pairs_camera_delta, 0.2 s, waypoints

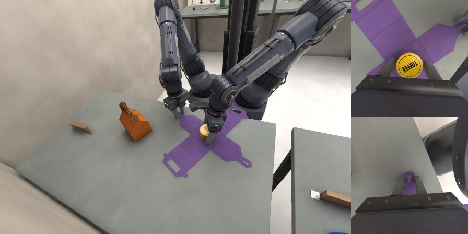R 20 -16 782, 17 67 72, 74 -57 36, 29. L 133 62 664, -9 68 73, -2 -73 68, 80. Base. Camera 570, -16 -67 -72

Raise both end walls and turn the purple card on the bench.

R: position x=+0 y=+1 z=+0 rotation rx=-0.1 ry=+0.1 rz=+0.1 grip=-5 | L: position x=-2 y=-9 z=-11 rotation rx=-0.1 ry=+0.3 rz=+0.1 | base forward=+0 left=+0 turn_left=+0.0
